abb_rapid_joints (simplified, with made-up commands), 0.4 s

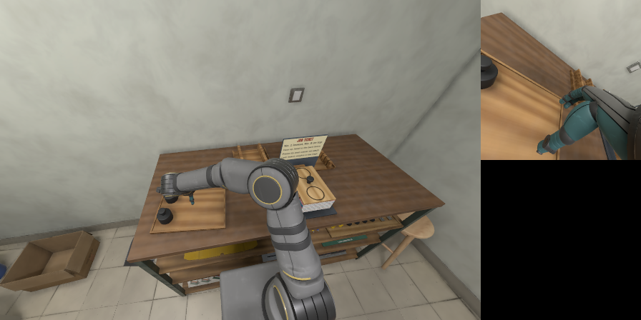R joints -5 34 49 99 -69 68 109, 457 255 129, -1 -1 -100, 89 -45 0, 73, tips 13 -4 105, 17 82 106, 3 82 105. Torso joints 576. Base. Camera 22 145 695, 73 -13 -67, -17 -99 0
MoveAbsJ [-5.3,33.8,49.4,98.7,-68.9,68.5,108.7], v10, fine, tool0;
g_MoveTo 73.5;
Set_thumb [12.6,-3.9,104.7];
Set_index [17.4,82.2,105.6];
Set_middle [3.0,82.1,104.9];
Set_torso [576.3];
Set_base [0.0,0.0,0.0];

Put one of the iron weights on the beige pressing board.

MoveAbsJ [-27.0,51.8,47.4,74.1,-76.1,75.7,104.4], v400, fine, tool0;
g_MoveTo 73.6;
Set_thumb [12.5,-3.9,104.6];
Set_index [17.3,82.3,105.5];
Set_middle [3.1,82.3,104.9];
Set_base [0.1,-0.1,0.0];
